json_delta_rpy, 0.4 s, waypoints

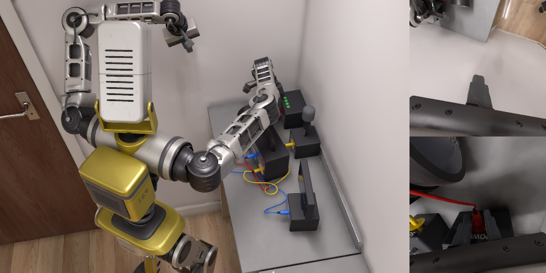R 589 -215 907, -4 -32 -95, 77 59 -24, 24. L 476 80 1203, 34 0 -94, -63 75 -23, 0. Base. Camera -524 -637 2186, 53 37 -77, 49 -87 -8

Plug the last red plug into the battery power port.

{"right": {"position": {"x": -0.7, "y": 6.5, "z": 13.7}, "rotation": {"roll": 0.0, "pitch": 0.0, "yaw": -0.1}}, "left": {"position": {"x": 0.3, "y": -0.3, "z": 0.1}, "rotation": {"roll": 0.1, "pitch": 0.1, "yaw": 0.0}}}
